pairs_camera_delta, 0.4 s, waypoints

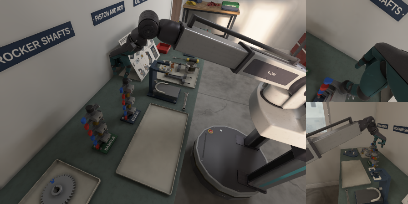R -141 -121 593, -9 78 62, -92 -31 25, 18, tips 15 21 122, 15 74 123, 7 34 78, -8 30 73, -18 31 64. Base. Camera 624, 4 -69 -72

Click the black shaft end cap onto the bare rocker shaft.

position x=-4 y=+7 z=+10 rotation rx=+0.1 ry=-0.1 rz=+0.1 grip=+1 thumb thumb_x=+0 thumb_y=+0 thumb_z=+0 index index_x=-1 index_y=+0 index_z=+0 middle middle_x=+0 middle_y=+3 middle_z=+8 ring ring_x=-1 ring_y=+1 ring_z=+5 little little_x=+0 little_y=+2 little_z=+6 | base forward=+0 left=+0 turn_left=+0.0
